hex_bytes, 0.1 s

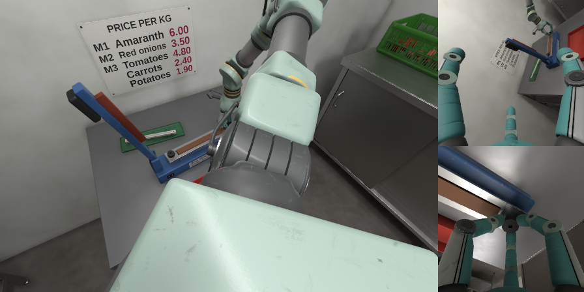R 47 592 603, 0 100 0, 82 0 57, 21, tips 0 -19 145, 16 9 145, -16 9 145. L -428 244 8, 39 7 92, 83 41 -38, 142, tips 0 82 147, 71 -41 147, -71 -41 147. Base. Head -73 51. Camera 688, 0 78 63, 100 0 0

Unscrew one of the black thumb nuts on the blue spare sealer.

8008008008117F2569F45800800800800800800800800800800800800800800800000800800800800800800800800800800800800800800
